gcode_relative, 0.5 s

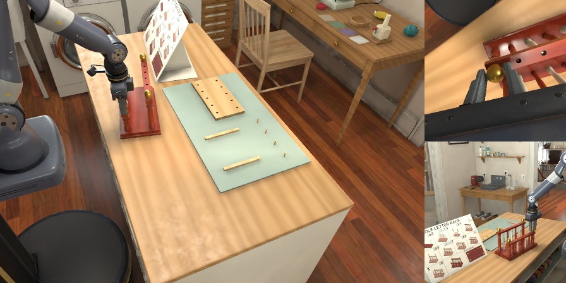R 402 71 132, 0 -1 -100, 24 97 -1, 31. Base. Camera 288 -871 891, 31 63 -71, 91 -40 4

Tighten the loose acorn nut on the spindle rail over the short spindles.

G91 G1 X-0.2 Y0.1 Z-0.7 A0.0 B0.1 C6.8 S0.0
